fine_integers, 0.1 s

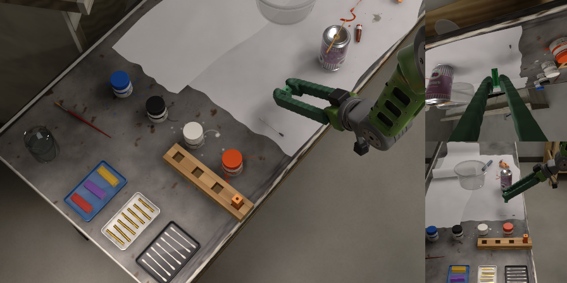R 719 264 94, 61 47 -64, -60 80 0, 17. Camera -1 422 1433, 42 2 -91, -7 -100 -5
71919,26378,9433,-7284,21662,3436,1673

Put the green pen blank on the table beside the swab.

72440,25606,7240,-7133,21772,3276,0
